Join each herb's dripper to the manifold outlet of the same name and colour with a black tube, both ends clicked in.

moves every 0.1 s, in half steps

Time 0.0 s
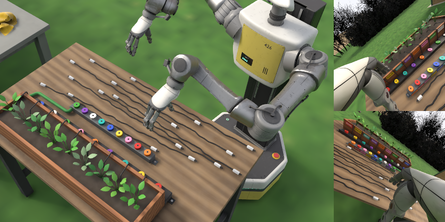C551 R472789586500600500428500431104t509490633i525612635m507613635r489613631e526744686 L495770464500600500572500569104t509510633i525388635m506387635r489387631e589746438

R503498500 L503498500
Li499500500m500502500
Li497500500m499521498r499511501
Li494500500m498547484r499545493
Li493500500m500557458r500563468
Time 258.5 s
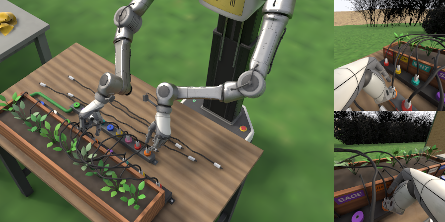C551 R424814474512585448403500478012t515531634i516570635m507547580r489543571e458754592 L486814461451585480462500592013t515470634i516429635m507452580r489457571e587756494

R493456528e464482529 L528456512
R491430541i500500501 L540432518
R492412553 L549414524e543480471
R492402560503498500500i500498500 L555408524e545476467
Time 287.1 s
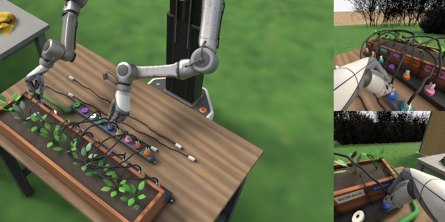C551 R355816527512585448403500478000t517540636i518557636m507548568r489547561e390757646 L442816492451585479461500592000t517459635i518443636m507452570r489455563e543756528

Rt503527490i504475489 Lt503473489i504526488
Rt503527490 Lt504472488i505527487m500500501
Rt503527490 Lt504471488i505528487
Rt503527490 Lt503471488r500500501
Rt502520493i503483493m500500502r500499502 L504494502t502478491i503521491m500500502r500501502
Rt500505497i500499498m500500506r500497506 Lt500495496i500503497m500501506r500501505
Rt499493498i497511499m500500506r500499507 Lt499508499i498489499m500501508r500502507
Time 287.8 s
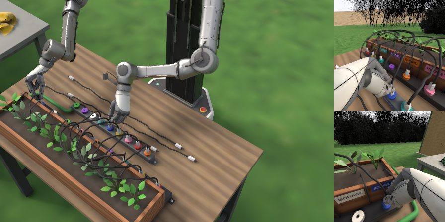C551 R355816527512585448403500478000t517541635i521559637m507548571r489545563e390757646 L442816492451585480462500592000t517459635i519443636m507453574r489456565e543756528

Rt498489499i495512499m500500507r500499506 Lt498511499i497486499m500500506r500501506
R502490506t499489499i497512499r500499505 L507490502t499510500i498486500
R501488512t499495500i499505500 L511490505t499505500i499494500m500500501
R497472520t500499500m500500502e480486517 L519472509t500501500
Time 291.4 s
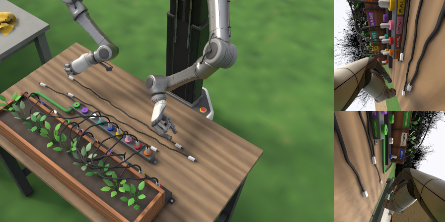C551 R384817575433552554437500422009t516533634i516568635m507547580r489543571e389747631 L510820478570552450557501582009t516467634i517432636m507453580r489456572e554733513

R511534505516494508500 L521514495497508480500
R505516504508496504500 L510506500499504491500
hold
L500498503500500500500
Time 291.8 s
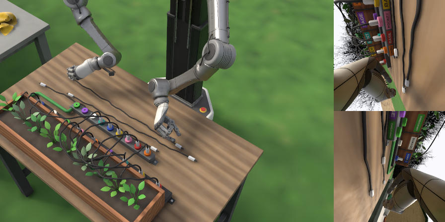C551 R385821575429544555440503420009t516533634i516568635m507547580r489543571e393750629 L513822477572545447560497580009t516467634i517432636m507453580r489456572e553734513

hold
hold
L501496502
R500500503
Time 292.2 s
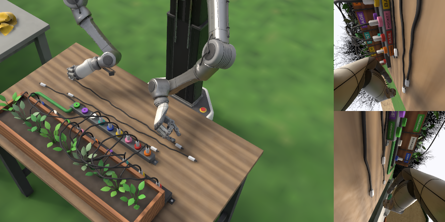C551 R385821575430544555440503420009t516533634i516568635m507547580r489543571e393750629 L513822477572544447560496580009t516467634i517432636m507453580r489456572e553734513

R498502501
L500498503
hold
hold
hold
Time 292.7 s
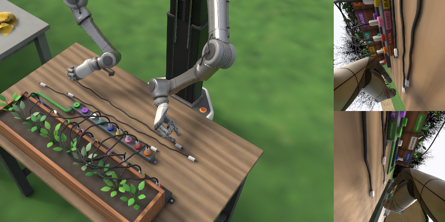C551 R385822575430544555440503420009t516533634i516568635m507547580r489543571e393750629 L513822477572545447560497580009t516467634i517432636m507453580r489456572e553734513

R496512505e502500496 L512528496
R493526510 L520554490
R491532511 L517556493
R493530510 L507538500
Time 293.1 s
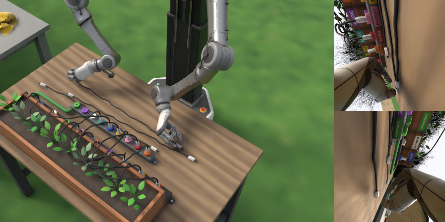C551 R383827576430544555439503420009t516533634i516568635m507547580r489543571e394752629 L516831475573544447560496580009t516467634i517432636m507453580r489456572e553739516

R491528509499498498500 L505520506500498500500
R493524508 L507510512500494500500
R496520505 L507502512500494500500
R500516503 L507500512
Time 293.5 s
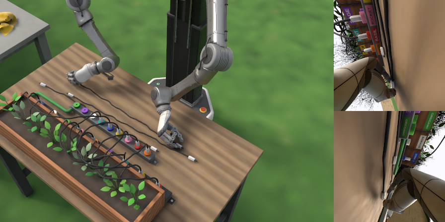C551 R382832577429545555440503420009t516533634i516568635m507547580r489543571e396754630 L517834477574544450558496582009t516467634i516432636m507453580r489456572e552742518

R501510502 L506506508500498500500e492504503
R501506502 L502512503e488508504
R500510503 L496510498i500500499e488508504
R498514501 L494504495e490506503
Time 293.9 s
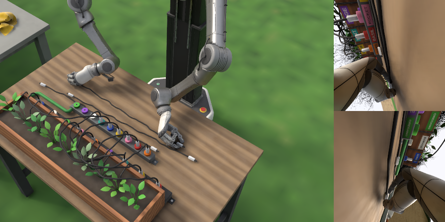C551 R382835577429545555440503420009t516533634i516568635m507547580r489543571e397756630 L517836477575544450557496582008t516467634i517433635m507453581r489456572e551743518

R500512500 L495502496e490502503
R500506500 L497504500i500497501
hold
Li499496501
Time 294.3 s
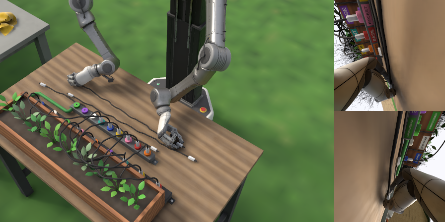C551 R382836577429545555440503420008t516533634i516568635m507547580r489543571e398756629 L517836477575544450557497582008t516467634i517434635m507453581r489456572e550743518

Ri500501500 Li499496501
Rt500503500i500498500 Lt501496500i500501501
Rt501505500i501497500 Lt501494500i500502501
Li500503501
Rt501504500i501496500 Lt501495499i501504499
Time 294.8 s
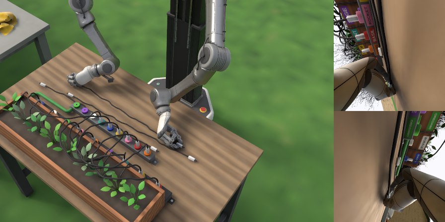C551 R382836577429545554440503420004t516536634i517567635m507547580r489543571e399756629 L517836477575544450557497582004t516465635i517436636m507453581r489456572e550744518

Rt500499500 Lt501485495i502514495m500500497r500500497
Rt501509497i502491497m500500499r500500499 Lt503475490i505523490
Rt502519493i503481493m500500497r500500497 Lt503472488i505527487m500500496r500500497
Rt503527489i505473488m500500496 Lt503472488i503528487m500500497r500500497
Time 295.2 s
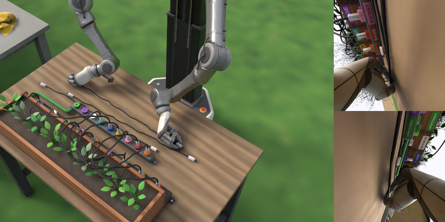C551 R382835577429545554440503420001t517539633i517566635m507547578r489543569e399756629 L517835476575543450557498582000t517461634i521437635m507453577r489456568e550743518

R503498500t502525490r500500497 L497508510t503474489i500527487m500500497r500500497
R506486501t502525490m500500497r500500497 L496490508t503474489m500500497r500500497
R509470499t502524490m500500497r500500497 L494470509t502474489m500500497r500499497
R510452497t502521492i503477491m500500497r500500497e481476491 L493450510t502477491i504524490m500500497r500499497
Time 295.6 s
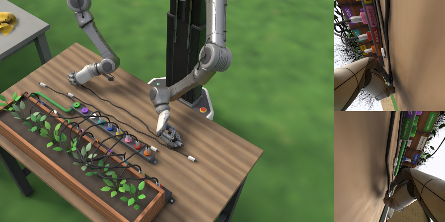C551 R383832576429545554440503420000t517540633i518565635m507547574r489543566e397755630 L516832477574544450557496582000t517461634i517437635m507453573r489456564e551742517

R512448499t501513496i501485495m500500497r500501497 L493448510t500485495i503516494m500500497r500499497
R509458499t500511497i501488496m500500497r500501497 L494458509t500483494i502518493m500500497r500499497
R504474499t501514495i503485494m500500497r500501497 L495472506t501480492i502521491m500500497
R503488500t501513495i502487495m500500497 Lt499487496i502513496m500499497r500499498
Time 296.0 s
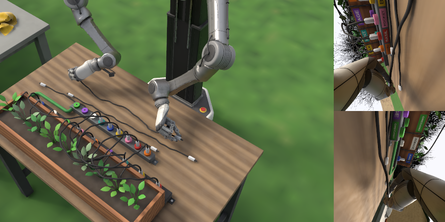C551 R385824575429545554440503420001t517539634i517564635m507547570r489545562e393751629 L515824479574544450557496582001t517462634i517437635m507452569r489455561e553737515

Rt501511496i502489496m500501497r500501498 Lt499488496r500499499
Rt501511497 Lt498488496
Rt501511497r500502499 Lt498487496
Rt501511497 Lt498488496
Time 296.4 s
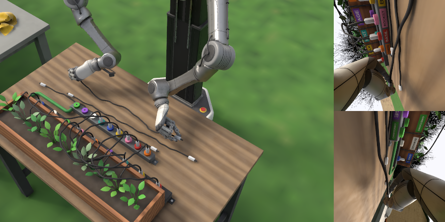C551 R385824575429545555440503420002t517538634i517565635m507548568r489546560e393751629 L515824479575544450557496582002t516462634i518437636m507452568r489454560e553737515

Rt501511497 Lt498487496
Rt501511496 L498500504t498487495
L497502502t497487495
Lt497487495
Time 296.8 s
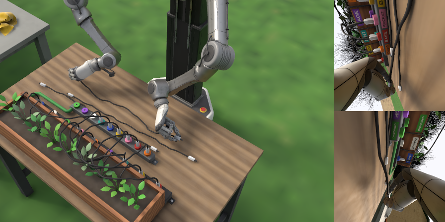C551 R385824575429545555440503420002t517538634i517565635m507548568r489547560e393751629 L514825479575544450557496582002t516462634i518437636m507452568r489454560e552737515

L500498503t497487496
Lt496487496
Lt496487496
Lt496487496
R500496500t501514495i502486495 L500494503500500503500t496483494i502516493
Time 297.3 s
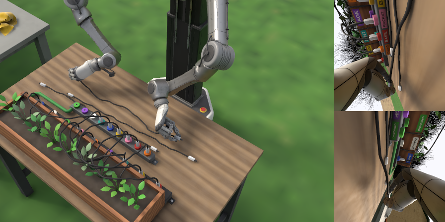C551 R385824575429545555440503420002t517538634i517565635m507548568r489547560e393751629 L514825479575544450557496582002t516462634i518437636m507452568r489454560e552737515

R500488500496504495500t502517494i503484494 L495482504502498506500t496481493i503519492
R498474501490506490500t502517494 L492464506505494511500t496481493e508472487
R500456503485510483500t502517494i503483494 L487440509511490519500t495480493e519452479
R497442502480514480500t502517494i502483494 L481422514515488524500t495480493
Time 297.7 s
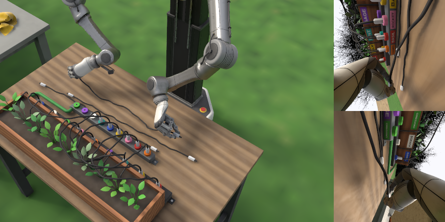C551 R385820575435553555437503422001t517539634i518564635m507548568r489547560e390748631 L513819480572552455554497584002t516462634i518438635m507452568r489454560e555732512

R497434500478516476500t502520493i502480493 L471412518517486527500t496478491i503521491
R499432498477516475500t503524491i503476490e461468528 L466412522517484530500t496474489i503525489
R500432497476516473500t504528488i505473487e464468529 L462412525518484531500t497470487i502528487
R500432497477518475500t504531485i506469484e470474530 L460416529517484530500t498467484i501530484
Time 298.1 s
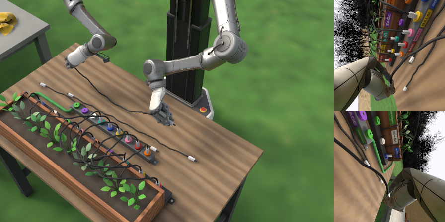C551 R385807574452572550429502429000t517540634i517564635m507548568r489547560e381742638 L505802485563572470546497589001t517462634i520438635m507452568r489454560e562721509

R500432497477518475500t505535482i507466481e474478532 L458416528518484529500t499463481i504535480
R502434499477516475500t505537480i508464480e475480530 L458416528518484529500t499461480i506538478
R502434499477516475500t505536481 L460418529520484530500t499462481
R500434500478516474500t505536481 L460418529518484531500t496469486i505531484r500499500e505464494
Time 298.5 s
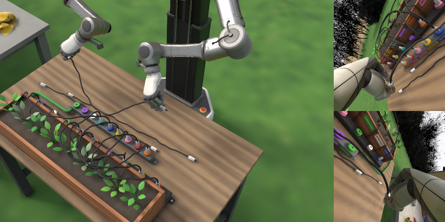C551 R386794573473587541422505438000t517540633i517564635m507548568r489547560e376738645 L496785491548587487537494593000t517461634i518438635m507452568r489454560e566713507

R499434498477518472500t505536481 L456422532518484531500t497467484i505532482e498464494
R499434498476518473500t504532484i506468483m500501500 L452430533518484529500t497465483i505534481
R502436499477516475500t503525489i505475488m500501499r500500499 L447438536518484529500t496469485i504531484
R502438499477516475500t502517494i503483493e477468526 L442446540518484531500t494476490i503523490m500499499r500500499
